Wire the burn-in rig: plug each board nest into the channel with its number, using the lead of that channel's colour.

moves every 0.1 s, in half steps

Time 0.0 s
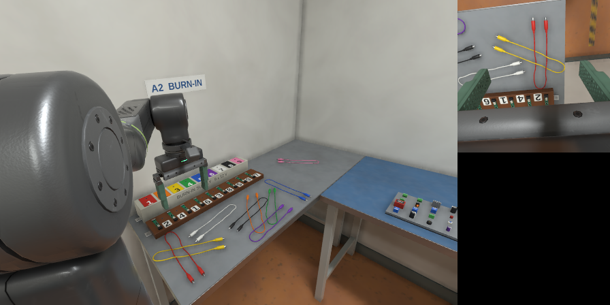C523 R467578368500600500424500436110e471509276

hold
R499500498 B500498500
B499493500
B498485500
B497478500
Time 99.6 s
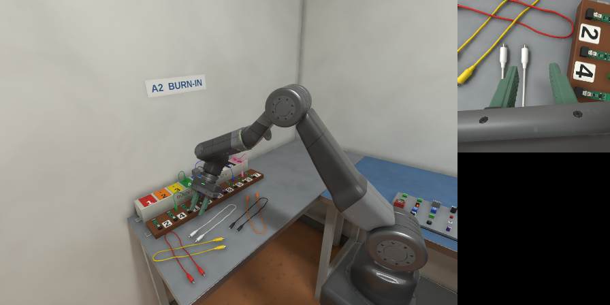C523 R458630413459580456419491558037e539525390

R473532432473514492500
R487538463485508496500
R495526486493504497500
R501506497497500499500
hold
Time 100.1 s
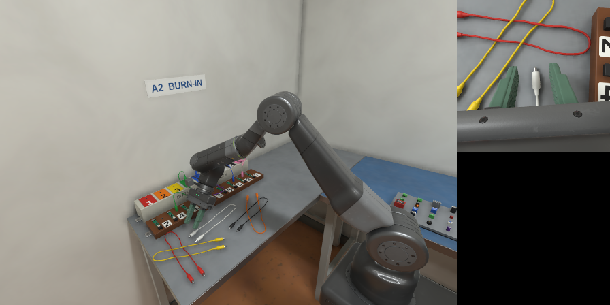C523 R454636405460577450422500563037e534529390

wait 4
R503500501
hold
R503498501
hold
hold
R503514501500502500485
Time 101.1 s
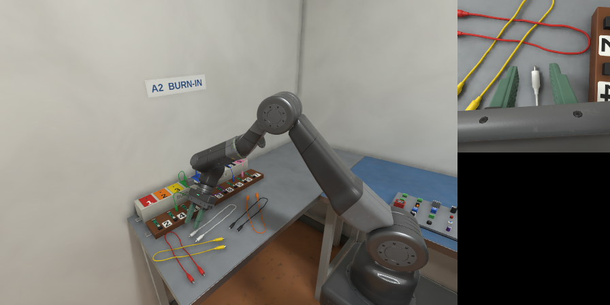C523 R455636406460577450422500563037e534529390

R503530501
R503538501
R501536502
R503532501
R503524501501502502500
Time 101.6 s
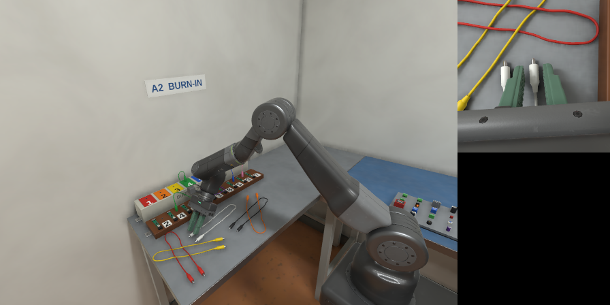C523 R455646406460577450423500563022e530534393

R502512499
hold
R502502499
R502502499500500500478
hold
hold
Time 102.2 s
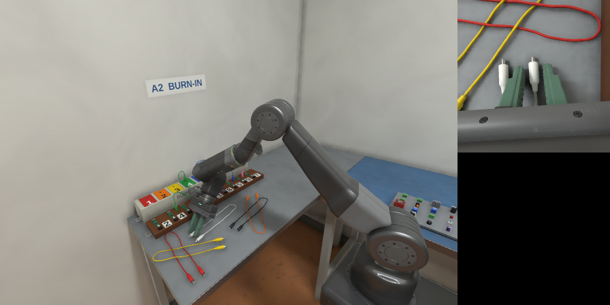C523 R455647406459576450423500564020e530534393

hold
hold
hold
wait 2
R508476504504498502500
R520452515509494506500
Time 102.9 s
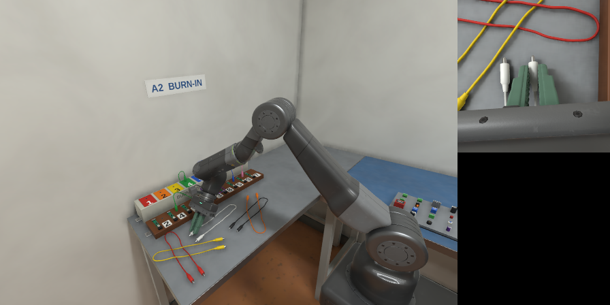C523 R456644407458577452422498563010e531533393

R551446535520488511500
R579456555530482516500
R594468567535478520500
R598478569538476520500
R597482572541476518500
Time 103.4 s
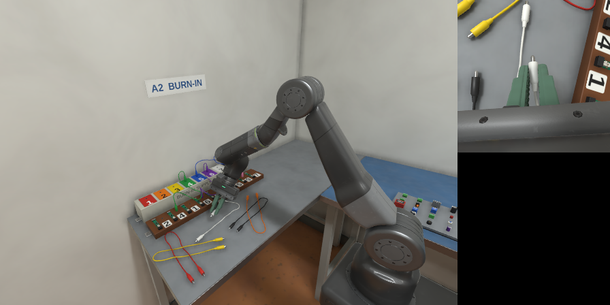C523 R478635423452582468415468542010e547520393

R597482572542476515500
R599482570541474513500
R598482569541474513500
R596482570542476512500
R596482570543476510500
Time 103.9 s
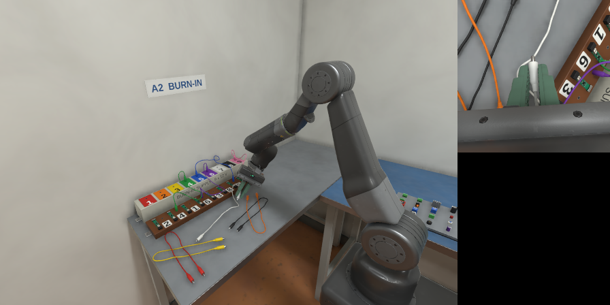C523 R505630443447584489415447505010e565512393

R596482570542474508500
R597482572543474507500
R596480573545474506500
R587480578547474504500
R569486594551474504500
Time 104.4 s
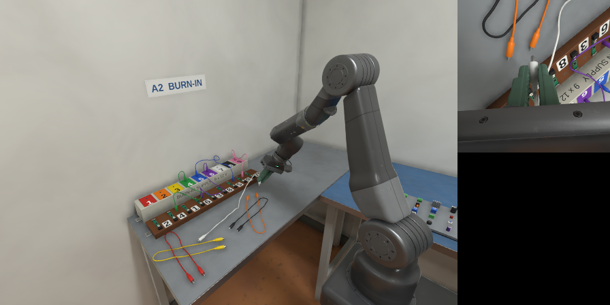C523 R530625464442581510423449462010e579509395

R544490608554472502500
R514494616552472498500
R486498618551476497500
R467502619549478498500
R460504615547480497500
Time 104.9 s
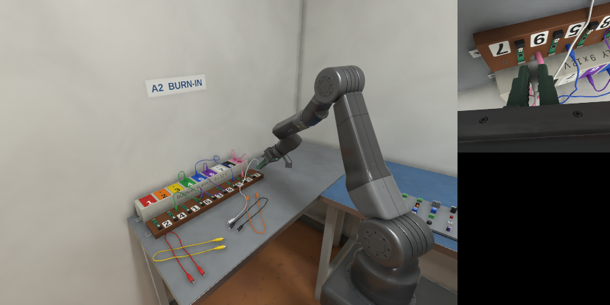C523 R529625496438572532436477426010e579516409

R461512609544482494500
R463520595540484495500
R475532563527490496500
R487540531514494500500
R494526509507498500500
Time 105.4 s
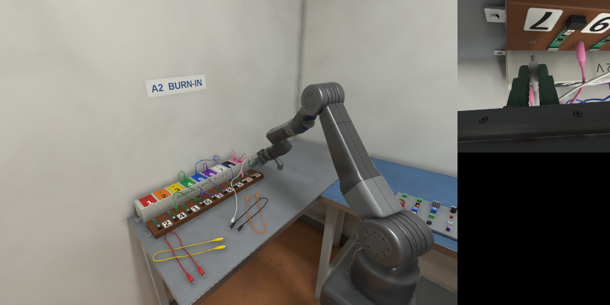C523 R523633515436564542444500417010e575528423

hold
hold
hold
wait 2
R497498495
hold
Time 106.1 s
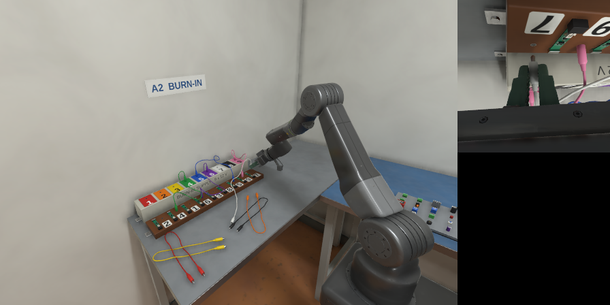C523 R523633515436564543444500417010e574529424

R498498497
hold
hold
R499508498
R499516498
R501518497
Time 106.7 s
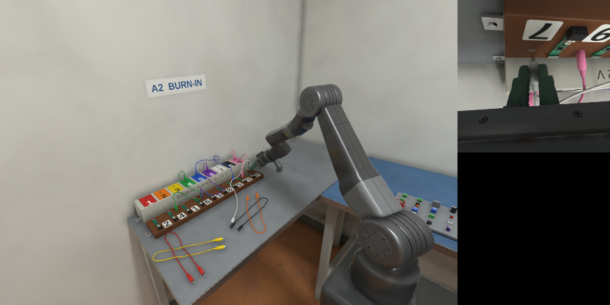C523 R522635515436564543444500417010e574530425

R501514497
R501510497
R500510500
R502516499
R499520498
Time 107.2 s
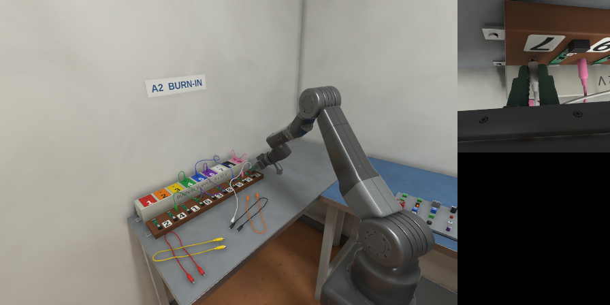C523 R522638515436564543444500417010e574532427

R499524498
R499524498
R499522498
hold
R499514498
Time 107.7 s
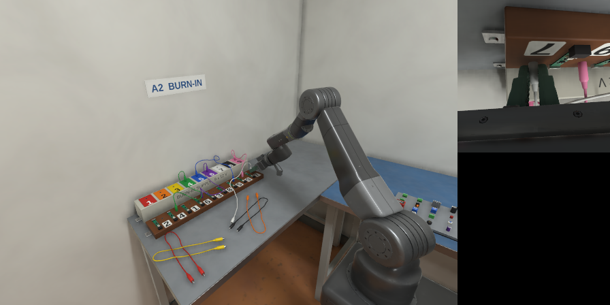C523 R522640515435563544444500417010e574533428

R499506498
R499500498
R499498498
hold
R501496497
hold
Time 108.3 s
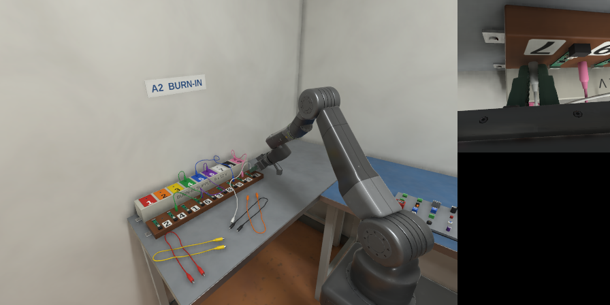C523 R522639515436564543444500417010e574532427

hold
R501498497500500500510
hold
hold
hold
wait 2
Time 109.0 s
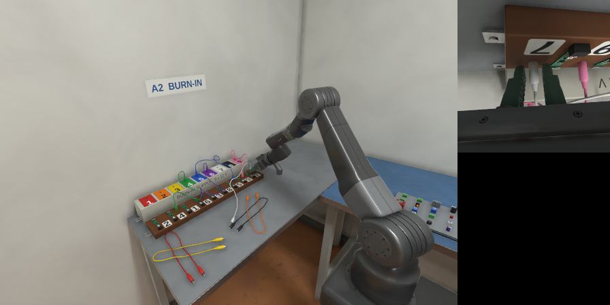C523 R522639515436564543444500417020e574532427

R499500498500500500508
hold
hold
hold
R509488492
R524470481
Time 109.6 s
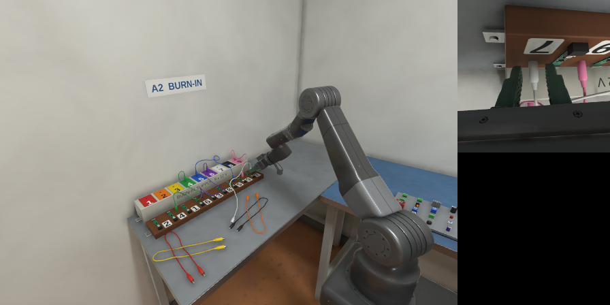C523 R523638514436564543444500417028e574531426

R532454461493502500509
R529448436480506499500
R509460417464510498500
R481484409452514497500
R464502408443518495500
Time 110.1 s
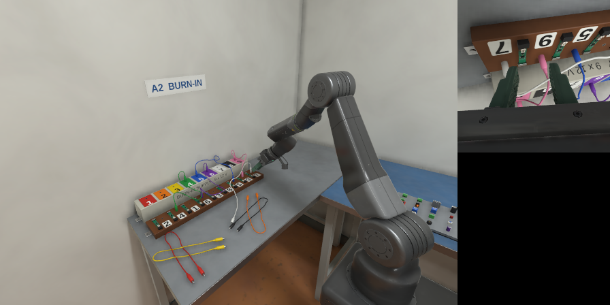C523 R525629495441576527437477426037e576520413

R458506407441520492500
R460504406443522491500
R462502405443522488500
R461502408444522485500
R461500408445524484500
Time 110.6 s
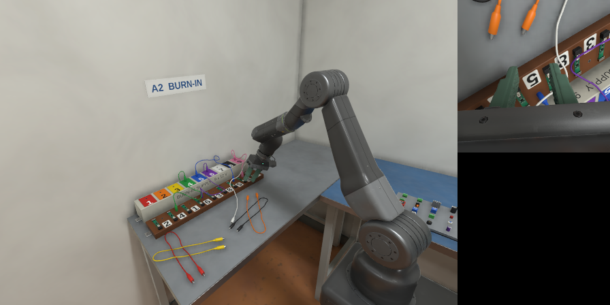C523 R514631470452588494420454461037e568518407

R461500408446524481500
R461500408448524480500
R461500408448524477500
R463498407449524474500
R464496408450524473500
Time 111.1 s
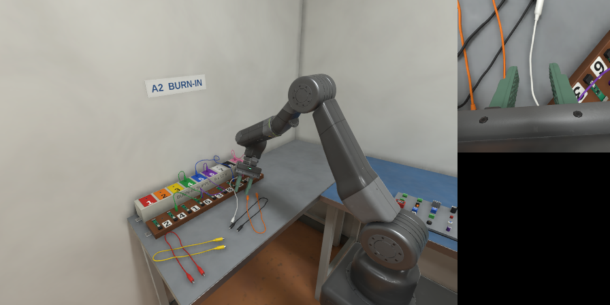C523 R504631445466585461407464502037e559520404

R462496409451522471500
R462500409453520469500
R465506413456520467500
R473518429465516473500
R482530456477510484500
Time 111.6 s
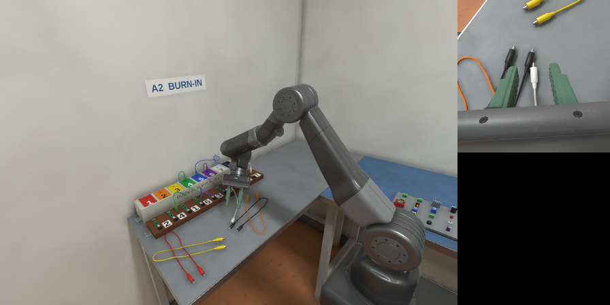C523 R495633423479573435404497527037e548527404

R493526478487504492500
R499512491
R501502497
hold
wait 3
R503498501
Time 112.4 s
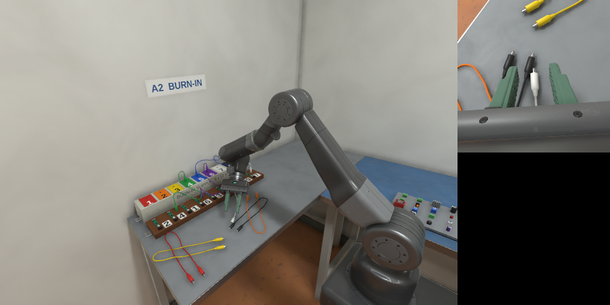C523 R494636421480571432404500528037e545530406

hold
R503498501
hold
hold
R502516499500500500485
R503532498
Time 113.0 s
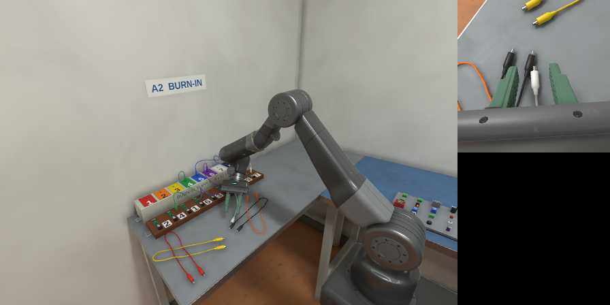C523 R494639422480570432404500528037e544530406

R503538498
R502538499
R502534499
R502524499
R502512499
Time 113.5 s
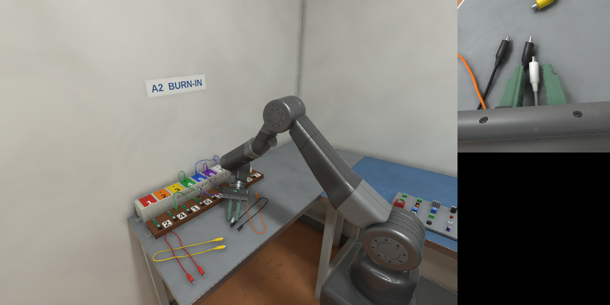C523 R494647422480570432404500528022e541535410

hold
R502506499502500499478
hold
hold
hold
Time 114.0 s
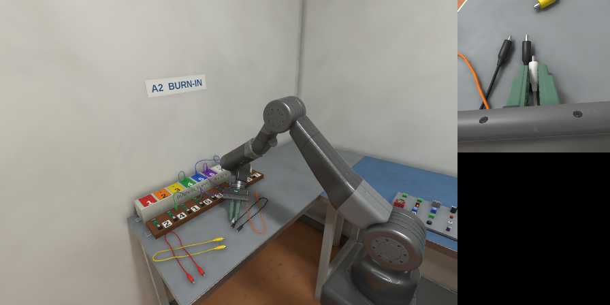C523 R495647421481570431404501528011e541536410

hold
hold
R494478509507498507500
R491454523512494514500
R489444551524486525500
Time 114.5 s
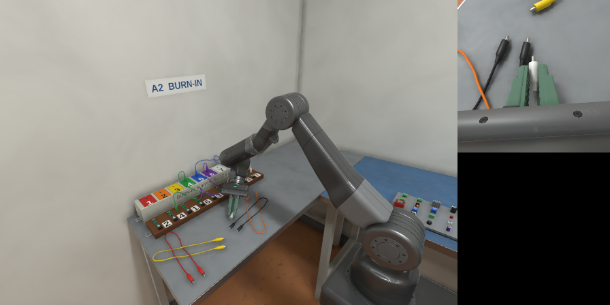C523 R493641425478573435403493524011e543533408

R484448579536478536500
R479458594543474541500
R480468598544472540500
R482472597546470536500
R482472597550470534500
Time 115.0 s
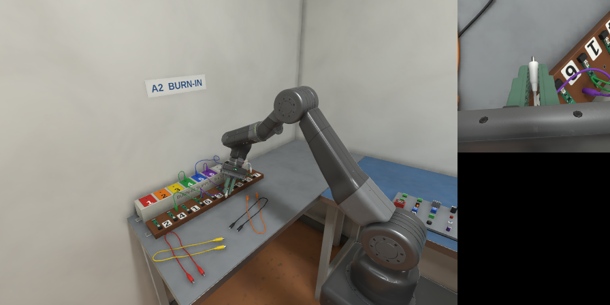C523 R488631452463584460411456488011e549528409

R479472597551470533500
R479472597550468531500
R481472596552468527500
R481470596553468524500
R479468597553470522500
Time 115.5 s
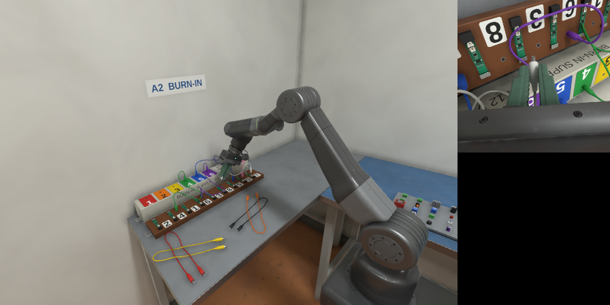C523 R483624476450585486433451444011e552529412

R480470598557470519500
R481470596558470518500
R481468596559472515500
R482476595558474511500
R482488587554476509500
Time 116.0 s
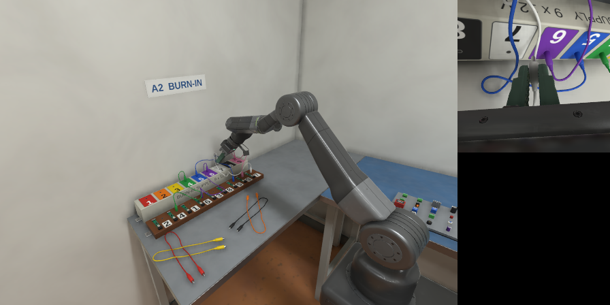C523 R477616505437576517461488409011e553533417

R487512562541482506500
R494532533524490503500
R498524511
R500508500
R501498497
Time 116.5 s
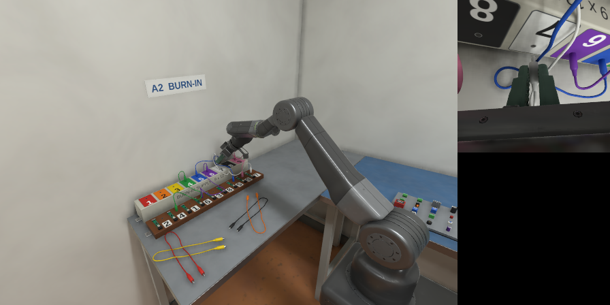C523 R475621512434571524468502405011e551538422

hold
hold
hold
hold
R499498496501500502500
hold
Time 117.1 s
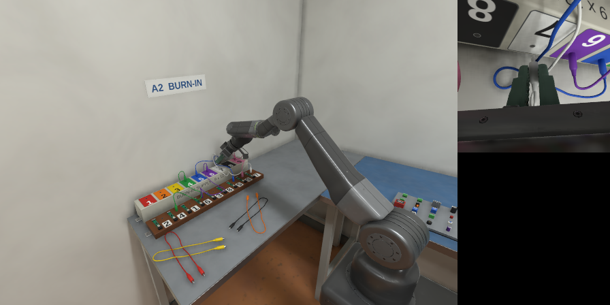C523 R475621512434571524468502405011e551538422

hold
hold
R515490507501500502500
R528482517502500503500
R534486518502500503500
R528498512
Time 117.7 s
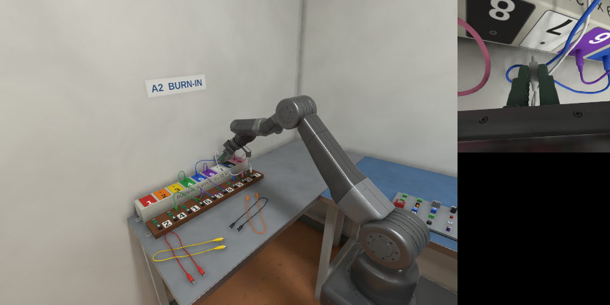C523 R480619515432569525467502405011e554537423

R506510501501500502500
R482516488
R468512481
R468502481500500500500
R481496486
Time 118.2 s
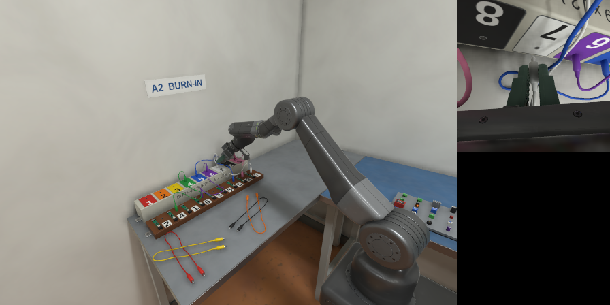C523 R476621513432569525468502405011e552538422

hold
hold
hold
R502508499
R502516499
R500516500
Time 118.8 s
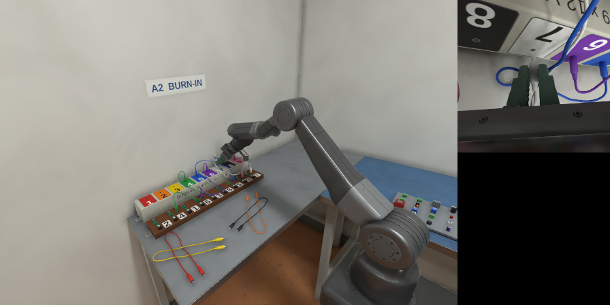C523 R475623512432569525468502405011e551539422

R499512498
R501512497
R502514499
R502516499
R502522499
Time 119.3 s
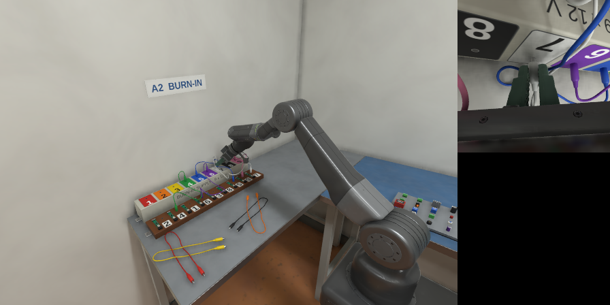C523 R475626512431568525468502405011e551540423

R502526499
R502530499
R500526500498500497500
R502520499
R502512499
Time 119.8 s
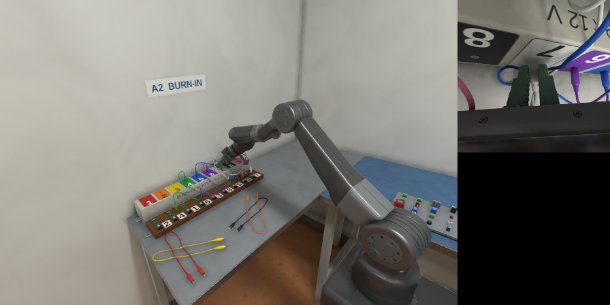C523 R475627512430567525468502405011e551541424

R502504499
R502500499
R502496499
hold
hold
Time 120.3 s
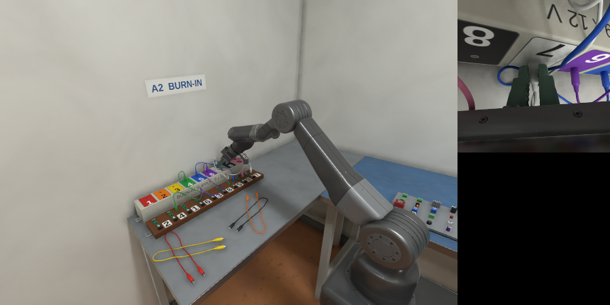C523 R475627512432569525468502405011e551541424

R502498499500500500510
R502498499500500500517
hold
hold
hold
R502496496
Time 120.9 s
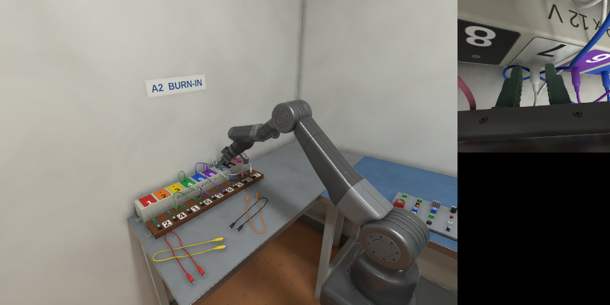C523 R475627513432569525468502405028e551541424

R518478490
R538456484503498498509
R555448470514492488500
R562458455526484478500
R550482449536476468500
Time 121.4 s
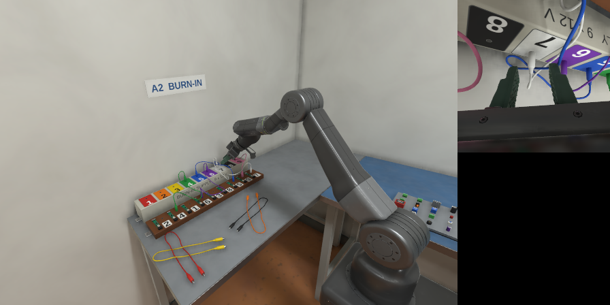C523 R486618506436572528474514404037e557529416

R535504449542472462500
R528516449541470457500
R528516449540470456500
R529516451537468455500
R529516451536468454500
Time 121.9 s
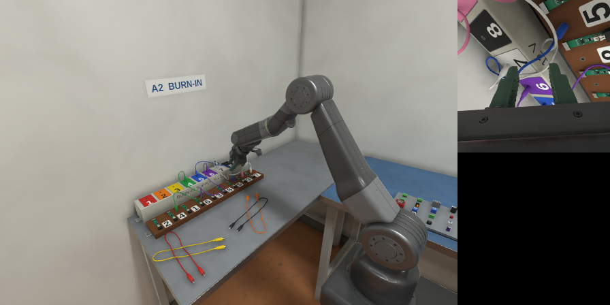C523 R494621493456580541515551415037e557520402

R529514451533468453500
R529512451532466451500
R529514451529466451500
R529512451528468449500
R529510451526468449500
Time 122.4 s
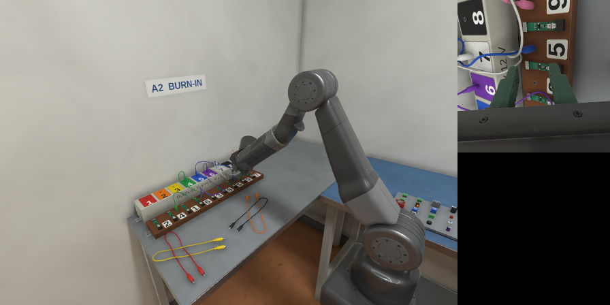C523 R502625479479581554563554444037e556516394

R529512451523466448500
R531512453520466445500
R531512453519468443500
R528516452516470445500
R527522455513474448500
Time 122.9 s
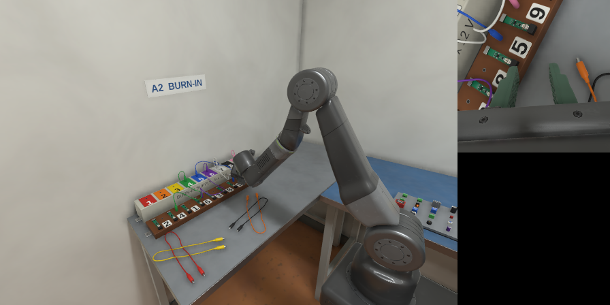C523 R509628467499576565593524473037e553516388

R521532466508482463500
R514538481504488478500
R507528493502494489500
hold
hold
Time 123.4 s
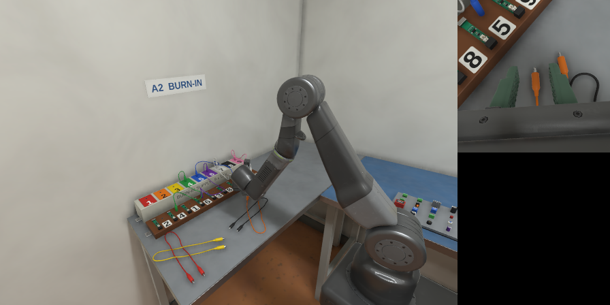C523 R513636461510570570599500487037e547519390

hold
R502498499
hold
hold
R503498501
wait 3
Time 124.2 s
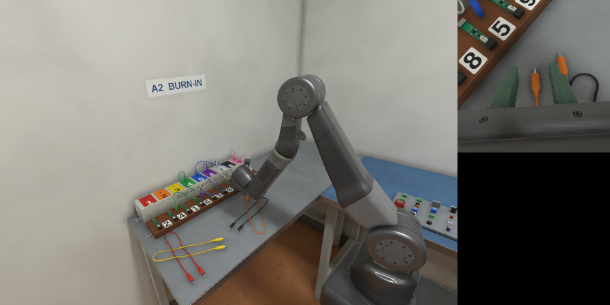C523 R513636461510571570599500487037e547519390

R502514499500500500485
R503530498
R503538498
R502538499
R502534499
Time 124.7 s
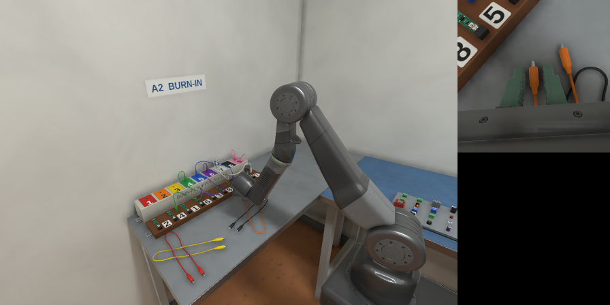C523 R513645461510571570599500486022e543524394

R502526499
R503512498
hold
R502502499498502501500
R502502499498502501479
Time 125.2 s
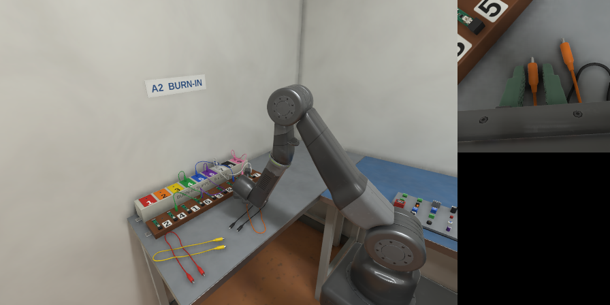C523 R513647461510571570599500486022e541526395

hold
hold
hold
hold
hold
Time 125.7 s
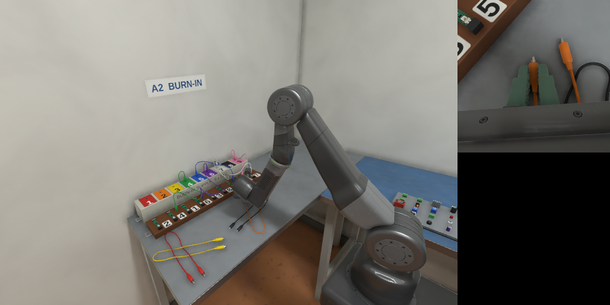C523 R514647461510571570599500486010e541526395

hold
hold
R496474491499500503500
R491448477499502506500
R484434445501508512500
